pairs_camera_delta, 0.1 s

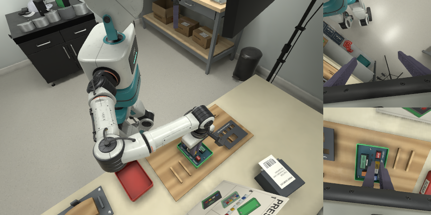R 144 192 773, 4 62 78, -79 50 -36, 13. L 79 -492 978, 5 62 78, 5 -79 62, 128. Base. Camera 1662, -5 -62 -78

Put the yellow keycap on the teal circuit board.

R: position x=+1 y=+4 z=+4 grip=-6 | L: position x=+0 y=+0 z=+0
